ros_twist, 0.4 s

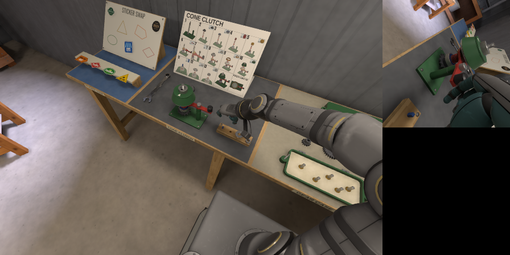R 418 273 920, 30 -2 -95, 8 100 0, 32, tips 13 8 105, 13 69 106, 6 36 62. Base. Camera 1 194 1459, 48 28 -83, 50 -87 0

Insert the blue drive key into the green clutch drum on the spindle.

twist: {linear: {x: 0.001, y: 0.002, z: -0.023}, angular: {x: -0.02, y: -0.04, z: 0.09}}
gripper: {position: 0.032}
thumb: {thumb_x: 0.000, thumb_y: 0.000, thumb_z: 0.000}
index: {index_x: 0.000, index_y: 0.000, index_z: 0.000}
middle: {middle_x: 0.000, middle_y: 0.000, middle_z: 0.000}
cmd_vel: {linear: {x: 0.000, y: 0.000}, angular: {z: 0.000}}
